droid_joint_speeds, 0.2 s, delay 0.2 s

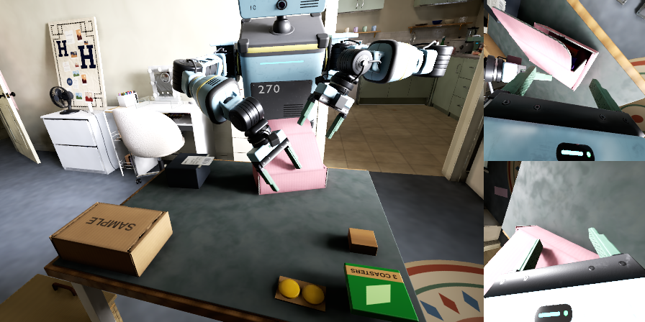R joints 114 17 -106 69 -63 50 1, 605 -5 79, 4 51 -86, 65 -67 -36, 90. L joints 112 45 -84 115 91 -65 89, 481 91 178, 14 -47 -87, -30 82 -49, 104. Torso joints 420. Base. Camera 1214 -49 419, -90 -12 -43, -10 99 -6

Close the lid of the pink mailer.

[0.00, 0.00, 0.00, 0.00, 0.00, 0.00, 0.00, 0.18, -0.31, -0.29, 0.08, -0.45, 0.43, 0.07, -0.19, 0.00, 0.000, 0.000, 0.000, 0.00]
